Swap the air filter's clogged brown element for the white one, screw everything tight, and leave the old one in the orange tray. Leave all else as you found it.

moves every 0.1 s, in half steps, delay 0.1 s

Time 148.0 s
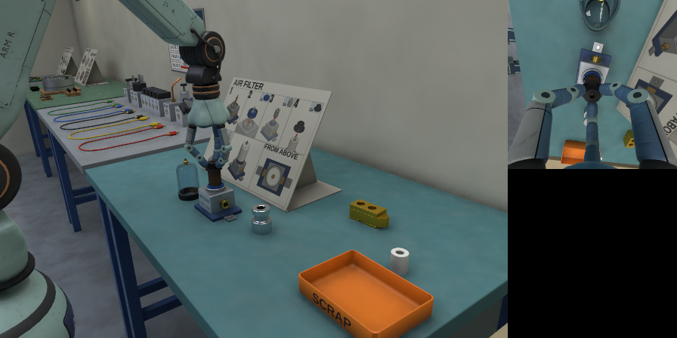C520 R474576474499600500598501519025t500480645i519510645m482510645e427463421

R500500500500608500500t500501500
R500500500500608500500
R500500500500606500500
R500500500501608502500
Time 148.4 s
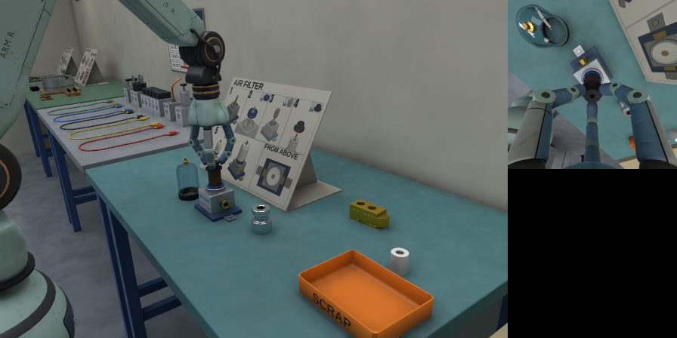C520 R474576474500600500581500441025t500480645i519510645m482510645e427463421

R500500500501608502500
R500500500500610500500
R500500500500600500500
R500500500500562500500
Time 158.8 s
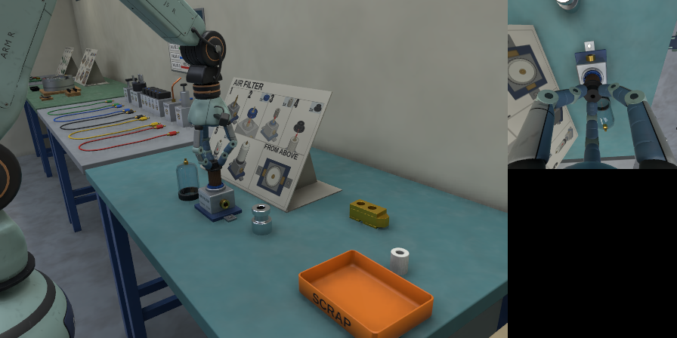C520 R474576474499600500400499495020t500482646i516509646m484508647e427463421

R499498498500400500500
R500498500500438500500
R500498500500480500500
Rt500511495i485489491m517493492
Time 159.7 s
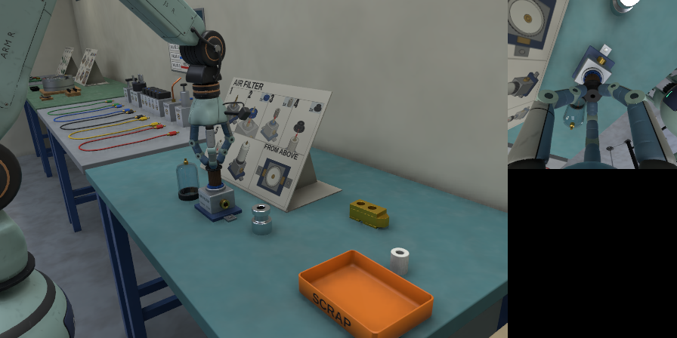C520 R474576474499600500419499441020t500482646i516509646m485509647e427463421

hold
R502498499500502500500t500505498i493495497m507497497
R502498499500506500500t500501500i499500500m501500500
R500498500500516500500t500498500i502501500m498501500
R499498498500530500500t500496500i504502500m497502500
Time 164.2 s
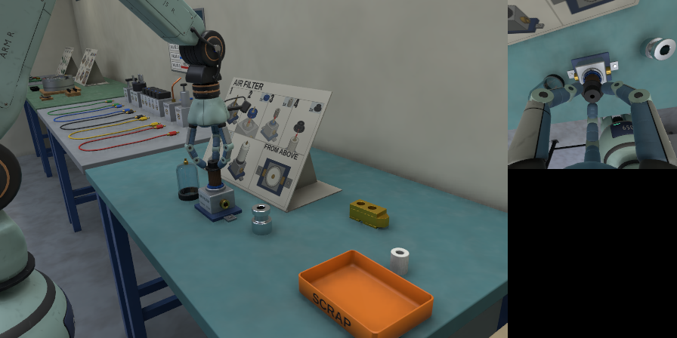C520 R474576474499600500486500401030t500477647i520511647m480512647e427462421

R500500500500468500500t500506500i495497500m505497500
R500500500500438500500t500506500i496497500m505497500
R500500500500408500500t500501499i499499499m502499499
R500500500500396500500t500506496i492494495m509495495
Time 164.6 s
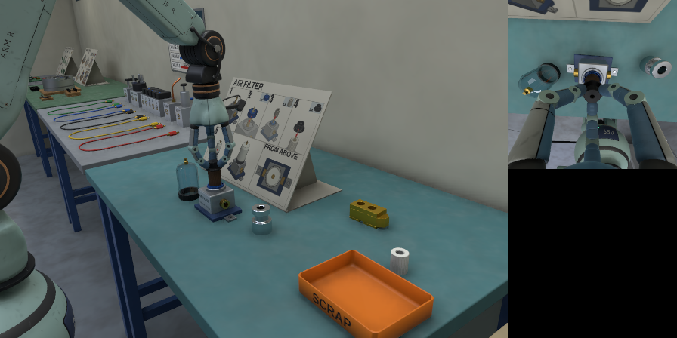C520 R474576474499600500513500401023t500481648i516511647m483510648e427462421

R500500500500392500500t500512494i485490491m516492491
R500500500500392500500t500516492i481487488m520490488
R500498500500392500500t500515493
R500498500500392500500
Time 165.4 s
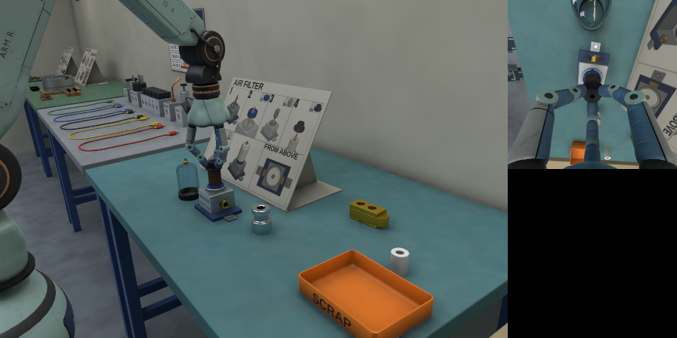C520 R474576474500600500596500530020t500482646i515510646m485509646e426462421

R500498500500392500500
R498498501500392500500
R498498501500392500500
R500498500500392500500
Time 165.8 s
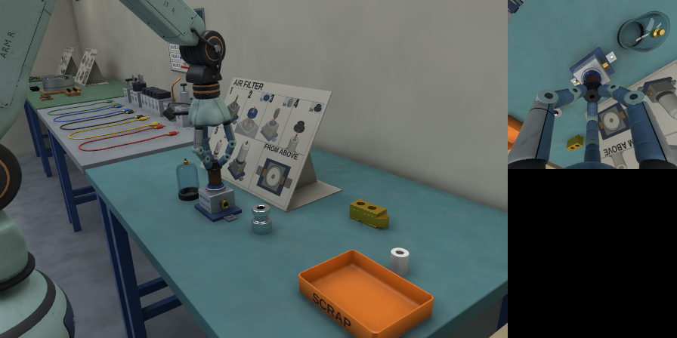C520 R474576474499600500553500585020t500482646i515510646m485509646e427463421

R500498500502392499500
R500498500502392499500
R500498500499392498500
R500498500499392498500
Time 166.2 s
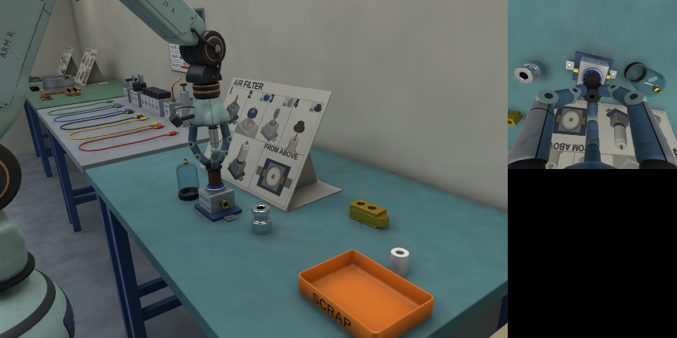C520 R474576474499600500464499593020t500482646i515510646m485509646e427462421

R500498500500392500500
R500498500500392500500
R500498500500392500500
R500498500500394500500
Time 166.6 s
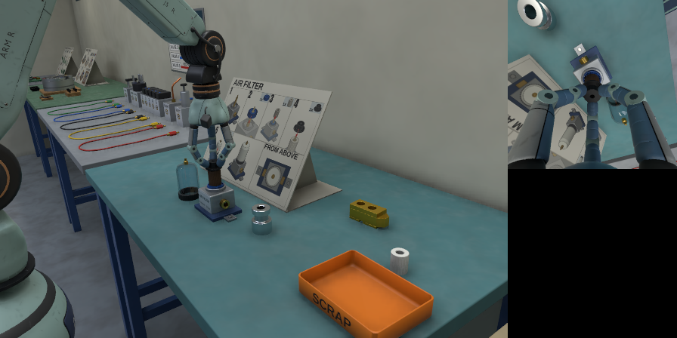C520 R474576474499600500407499536020t500482646i515510646m485509646e427463421

R500498500502392499500
R500498500502390499500
R500498500500400500500
R500498500500440500500
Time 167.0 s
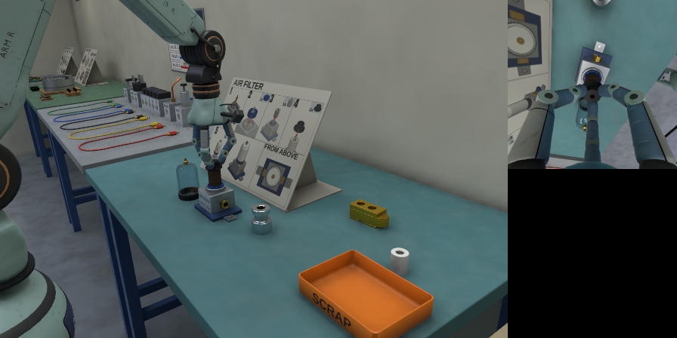C520 R474576474499600500410499457020t500482646i515510646m485509646e427462421

R500498500500478500500
Ri483486489m517490490
hold
hold
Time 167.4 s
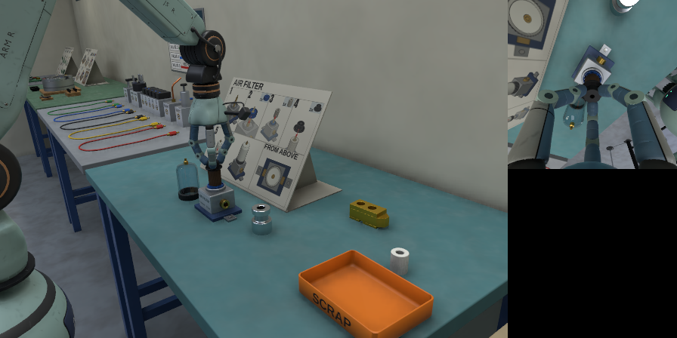C520 R474576474499600500419499441020t500482646i515509646m485509646e427463421

hold
hold
R501496502
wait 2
R500498500502502499500t500508497i491493495m509495496
R500498500502506499500t500499500i499500500m500499500
R500496500500516500500t500498500i502501500m498501500
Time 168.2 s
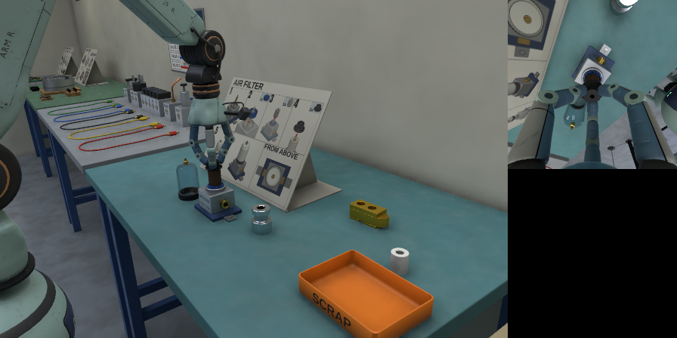C520 R474575474499600500418500443020t500481646i516509646m485509646e427462421

R501498502498532501500t500496500i503502500m496502500
R501500502500562500500t500495499i505503499m495503499
R500500500500592500500t500496500i505503500m495502500
R499500498500604500500i503502500
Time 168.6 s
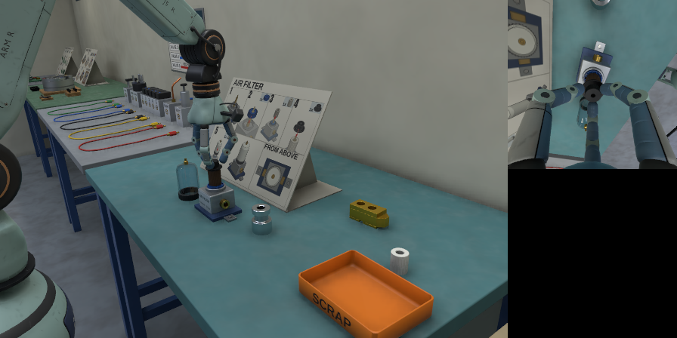C520 R474575475499600500406499467028t500478646i519511646m482511646e426462421

R500500500500606500500i501500500
R500500500500608500500
R500500500499608503500
R500500500499610503500
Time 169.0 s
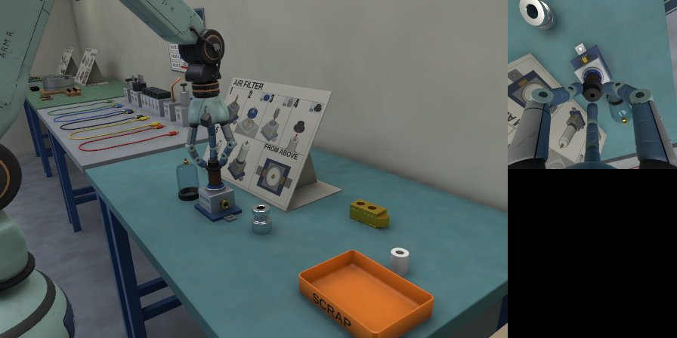C520 R474575474500600500411500545034t500475646i522513646m478512646e426462421

R500502500500608500500
R500500500500608500500
R500500500500606500500
R500500500500606500500
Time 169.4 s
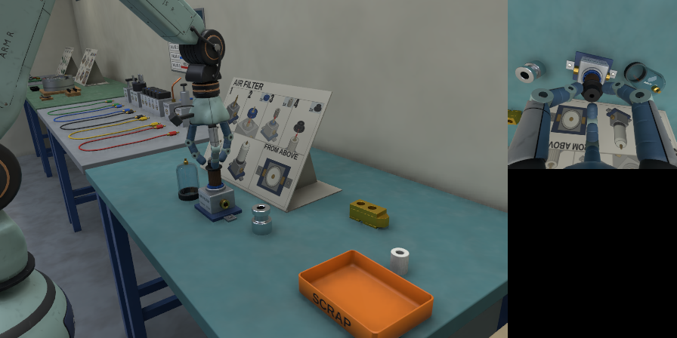C520 R474575474499600500483500598034t500475646i522513646m478512647e426462421

R500500500500610500500
R500500500500608500500
R500500500501608502500
R500500500501606502500
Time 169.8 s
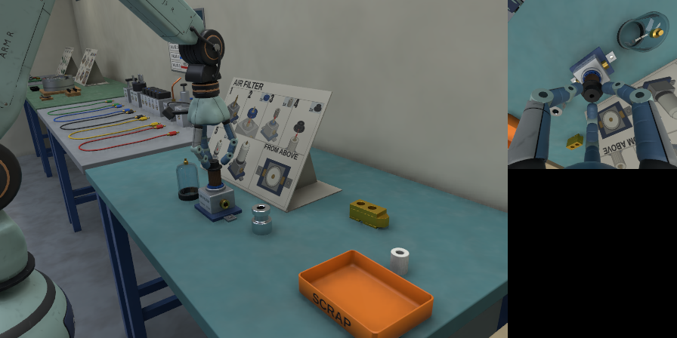C520 R474575474500600500561500580034t500475646i522513646m478512647e426462421

R500500500500608500500
R500500500500608500500
R500500500500608500500
R500500500500610500500
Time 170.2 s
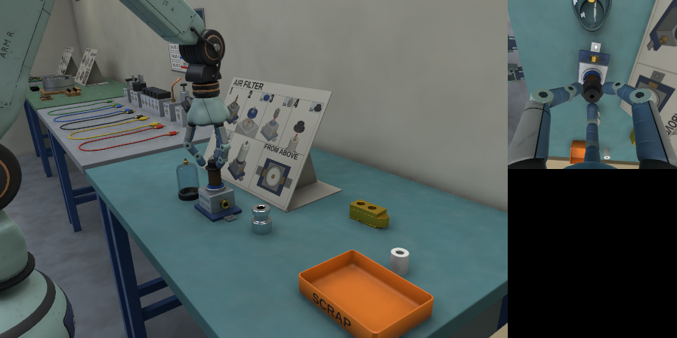C520 R474575474499600500600501510034t500475646i522513646m478512647e426462421

R500500500500608500500
R500500500500608500500
R500500500500608500500
R500500500500608500500
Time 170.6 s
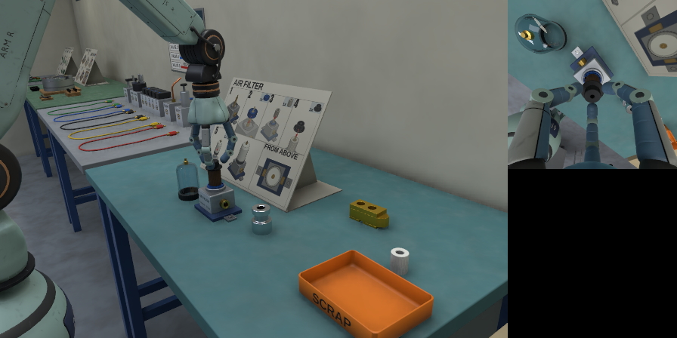C520 R474575474500600500574500433034t500475646i522513646m478512647e426462421

R500500500500608500500
R500500500500608500500
R500500500500600500500
R500500500500562500500
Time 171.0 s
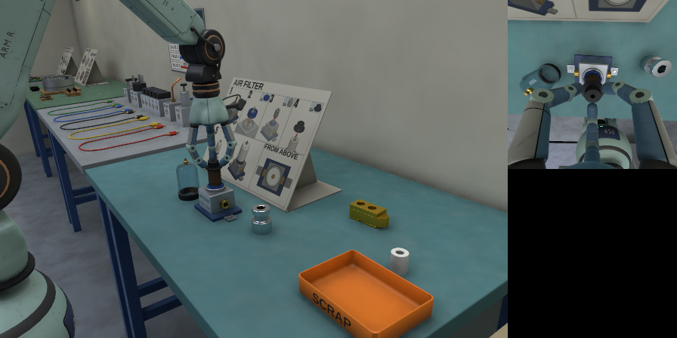C520 R474575474500600500512500401034t500475646i522513646m478512647e426462421

R500500500500522500500
hold
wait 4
R499502498
hold
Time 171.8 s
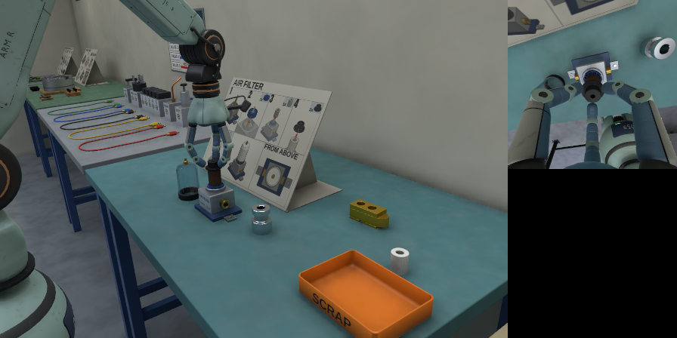C520 R474575474500600500484500401034t500475646i522513646m478512647e426462421

R500500500
hold
Rt500505500i496498500m504498500
R500500500500498500500
R500500500500492500500m504498500
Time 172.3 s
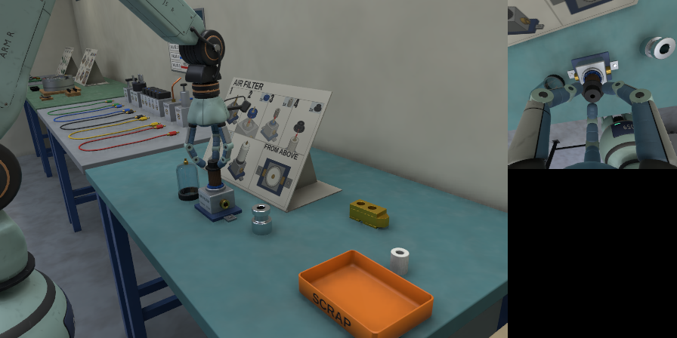C520 R474575474500600500484500401033t500476646i521512646m478512647e426462421

R500500500500484500500t500505500i496498500m504498500
R500500500500470500500t500505500i496498500m504498500
R500500500500438500500t500500501i496498500m504498500
R500500500500410500500t500503498i497497498m504498498
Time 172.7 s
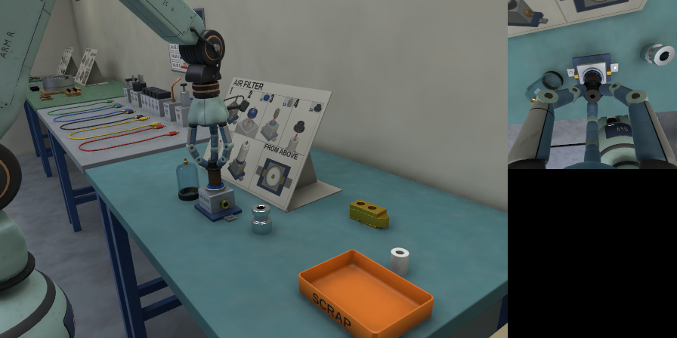C520 R474575474500600500498500400023t500481647i517511647m483510647e426462421

R500500500500398500500t500509495i490493494m511494494
R500500500500394500500t500515492i484489490m518491489
R500500500500394500500t500515492i482488489m520491489
R500498500500396500500t500515493i483488490
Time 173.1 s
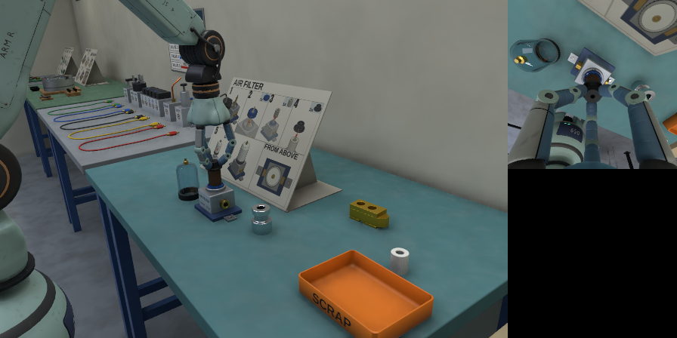C520 R474575474499600500566500425020t500482646i516510646m484508646e426462421

R502498499500394500500m519492490
R503498501502396499500
R501498502500394500500
R501498502500394500500
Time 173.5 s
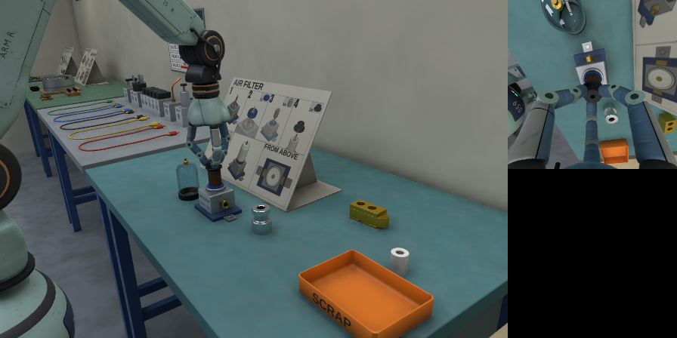C520 R474575474500600500600500495020t500483646i515510646m484508646e426462421

R501498502500396500500
R501498502500394500500
R501498502500394500500
R501498502500394500500i484487490m520493490
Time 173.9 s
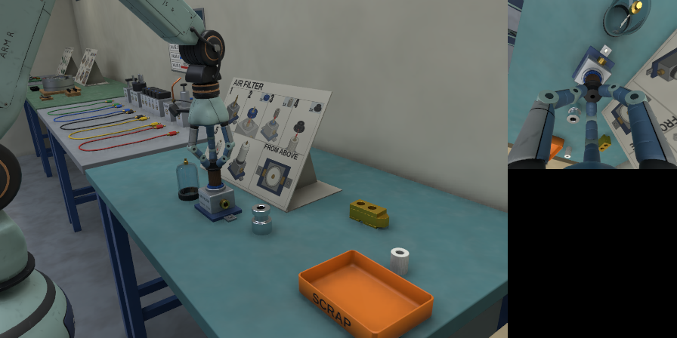C520 R474575474499600500573501568020t500483646i515510646m484508646e426462421

R501498502500394500500
R499498503500396500500
R498498501502396499500
R498498501502394499500
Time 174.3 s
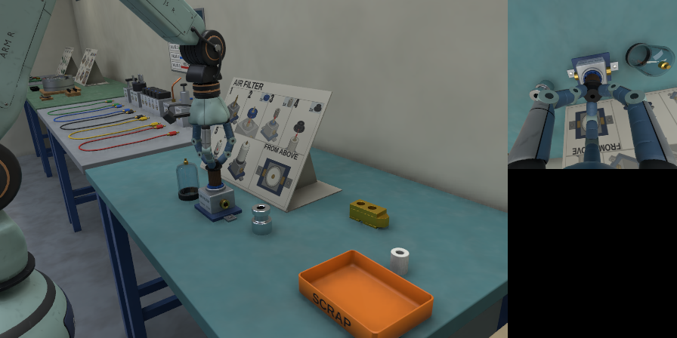C520 R474575474499600500502500600020t500482646i516509646m484508646e427463421

R498498501500394500500
R498498501500396500500
R498498501500396500500
R498498501500394500500
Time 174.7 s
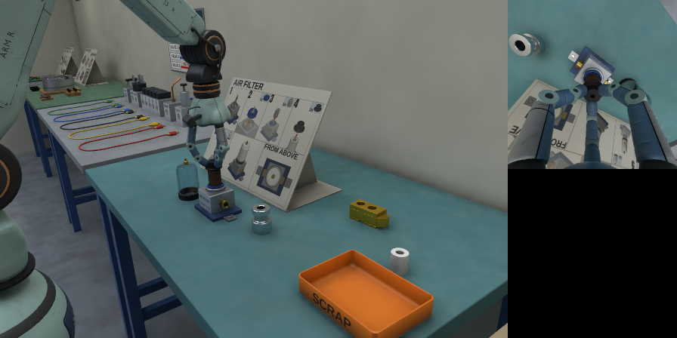C520 R475575474499600500429499571020t500482646i516509646m485508646e427462421

R498498501500394500500
R497498499499394498500m519494490
R499496498501396497500
R499496498500400500500
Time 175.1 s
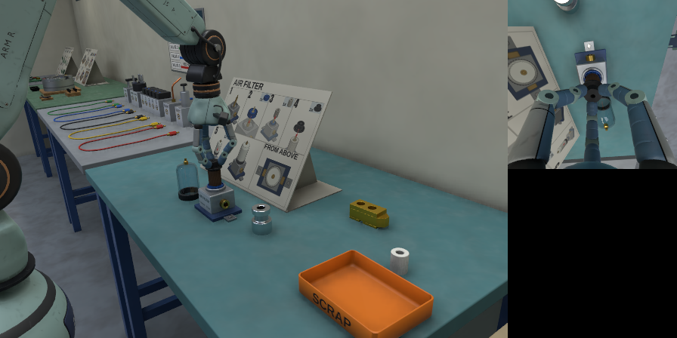C520 R474575474499600500400499498020t500482646i516509646m485508646e426462421

R499494498500424500500
R499494498500452500500
R499494498500476500500
R500498500t500512494i484490491m514493492
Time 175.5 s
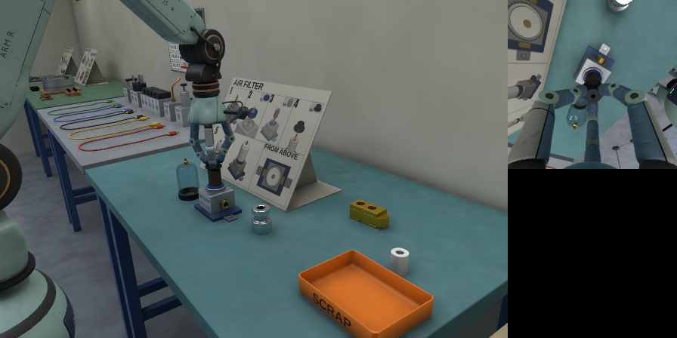C520 R474575474500600500418500443020t500483646i517509646m486509646e426462421

Rt500510495i486492492m512494494
Ri485492492
R499496498m511494494
R499476498t500510496m510494495
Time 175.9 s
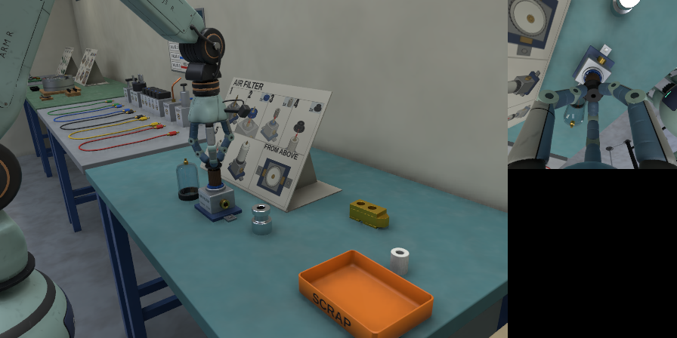C520 R474574474499600500420499441020t500483646i518509646m486510646e426462421

R500458494500502500500
R495464474500508500500
R491480452500514500500
R488496434500520500500
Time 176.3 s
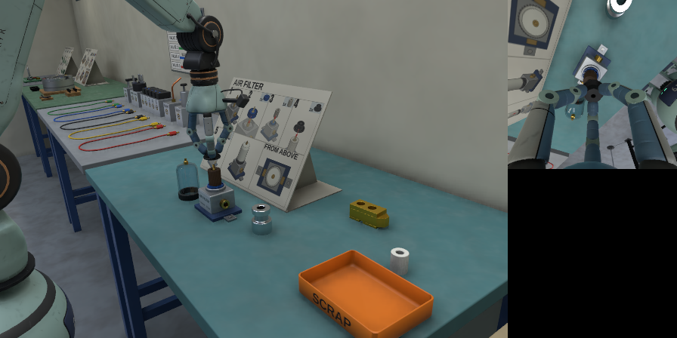C520 R474568472500600500418500443020t500483646i518509646m486509646e423460417

R486508422500524500500
R483516414500526500500t500511495i484492492m512494494
R483522413498528501500t500512494i482491490m513492492
R487540430498528501500t500513494m514492492
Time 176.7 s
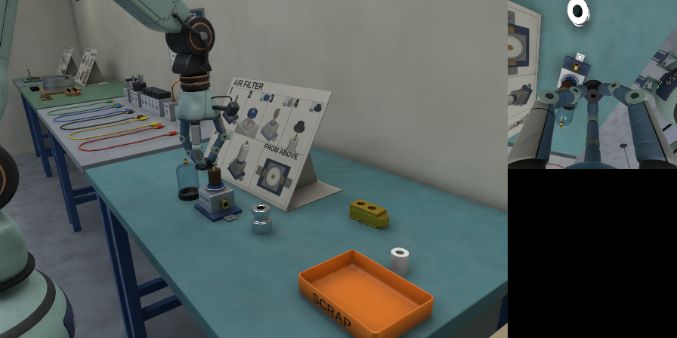C520 R471569455500600501409500458020t500483646i517509646m485509646e417456408

R493564453498526501500t501514493i480489488m516491491
R498584477498528501500
R500592494498528501500
R500588500500524500500
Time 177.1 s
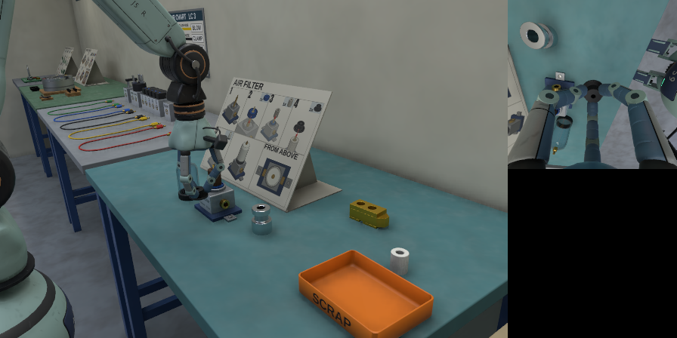C520 R469582444499600500402499478019t500483646i517509646m485509646e420457409

R500574500499516498500
R498558501499508498500
R498540501
R500520500t501512495i483490491m514493493
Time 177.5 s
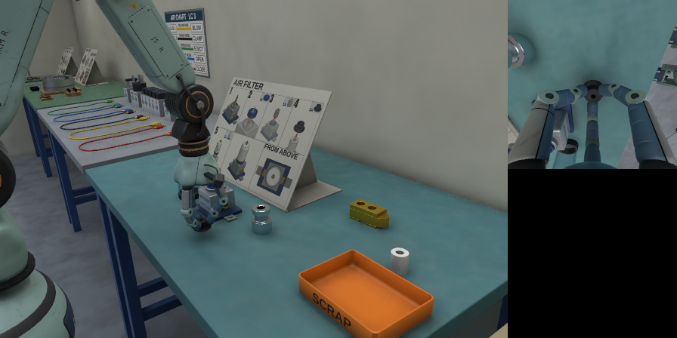C520 R469599444499600499400499491019t500483646i517509646m485509646e431463417

R500506500t501510495i485491492m512494494
Rt501509496i486492493m511495495
Rt501510496
Rt501510496
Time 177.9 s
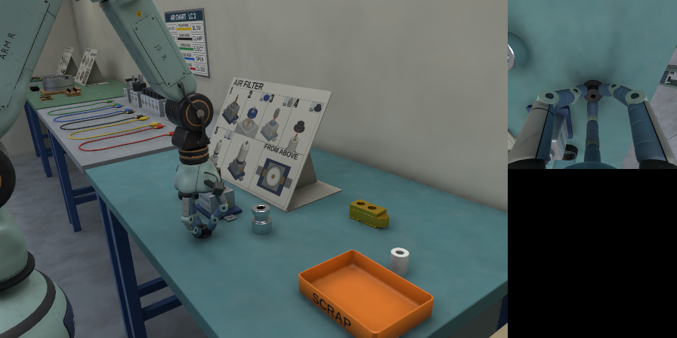C520 R469602444499600500400499491020t500483646i517509646m485509646e432464418

R500504500
R500508500
R500508500
R500508500
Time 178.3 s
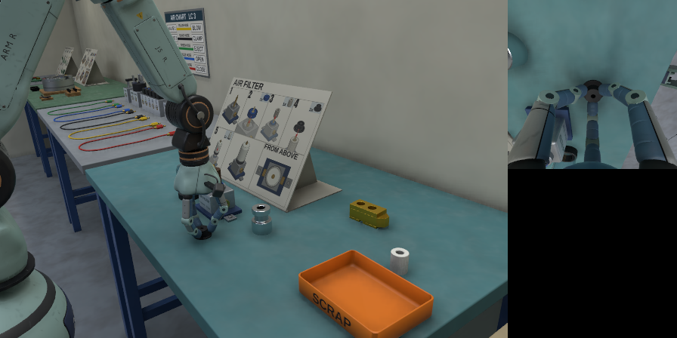C520 R469603444499600500400499491020t500483646i517510646m485509646e433464418

R500508500
R500500500t501511494i484491491m513493493
Rt501512494i483490490m514492492
Rt501512494
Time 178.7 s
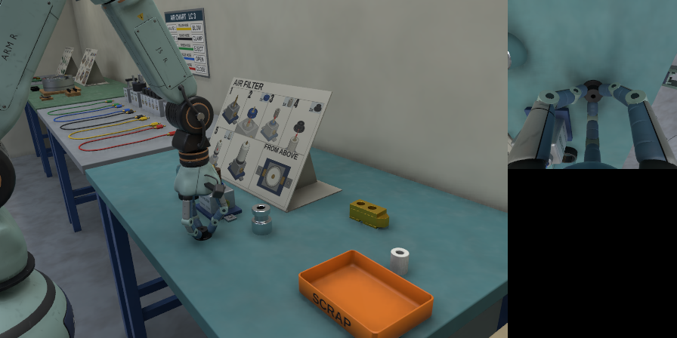C520 R469603444500600500400500491020t500483646i517510646m485509646e433465419

Rt501512495
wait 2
Rt501510495i487492493m511494494
Rt500504498i495497498m504498498
Rt500499500i501500500m499500500
Rt500497500i502501500m498501500
Rt500495500i504502500m496502500
Rt500488500i510506500m490506500
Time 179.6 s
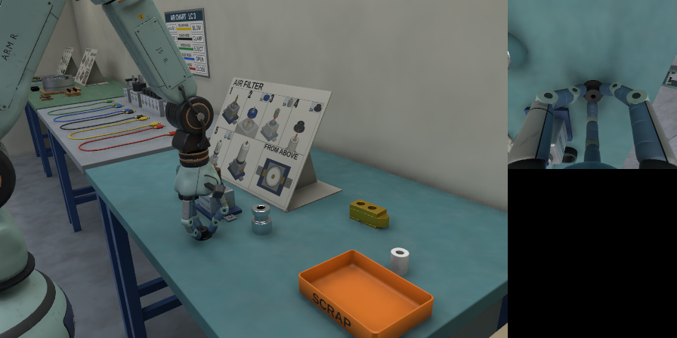C520 R469603444500600500400500491024t500481646i518511646m483510646e433465419

hold
Rt500493500i505503500m494504500
hold
hold
